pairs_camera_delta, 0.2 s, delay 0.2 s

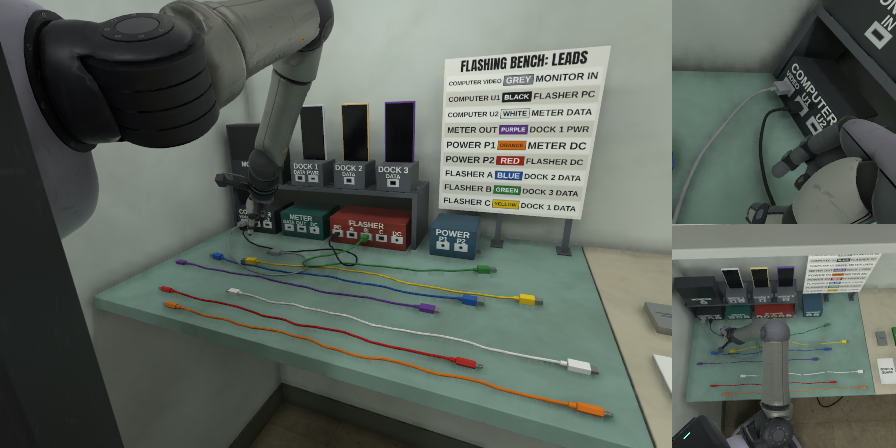R -202 9 896, -22 93 28, -10 -31 95, 15, tips 13 20 105, 13 59 106, 5 37 63, -8 34 55. Base. Camera 362, -5 -94 -33

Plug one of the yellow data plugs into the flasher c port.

position x=+19 y=+12 z=-35 rotation rx=+1.7 ry=+9.3 rz=+18.3 grip=+1 thumb thumb_x=+0 thumb_y=-1 thumb_z=+0 index index_x=+0 index_y=+0 index_z=+0 middle middle_x=+0 middle_y=+0 middle_z=-1 ring ring_x=+0 ring_y=+0 ring_z=+0 | base forward=+0 left=+0 turn_left=+0.0
